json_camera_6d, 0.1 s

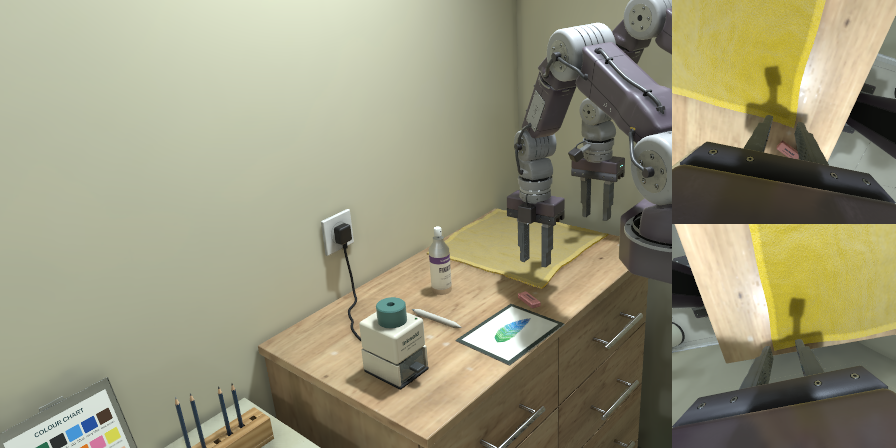R 642 -27 1661, 12 92 38, -71 -19 68, 40. L 439 74 1485, 12 92 38, 71 19 -68, 40. Camera 762, -12 -91 -39
{"right": {"position": [0.642, -0.027, 1.661], "rotation": [-0.693, 0.356, -0.626, -0.710, -0.188, 0.679], "gripper": 0.040}, "left": {"position": [0.439, 0.074, 1.485], "rotation": [0.695, -0.348, 0.629, 0.710, 0.191, -0.678], "gripper": 0.040}}

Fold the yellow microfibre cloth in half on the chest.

{"right": {"position": [0.642, -0.020, 1.664], "rotation": [-0.696, 0.357, -0.623, -0.708, -0.191, 0.680], "gripper": 0.040}, "left": {"position": [0.439, 0.082, 1.487], "rotation": [0.692, -0.353, 0.630, 0.712, 0.191, -0.675], "gripper": 0.040}}
